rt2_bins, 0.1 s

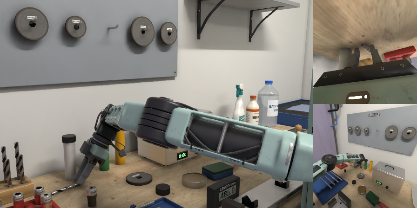R 388 -834 925, 53 -12 -84, 22 98 0, 32. Camera 769 -9 1311, -64 -75 -16, -76 65 0

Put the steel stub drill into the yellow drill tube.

0 129 128 127 128 128 128 181
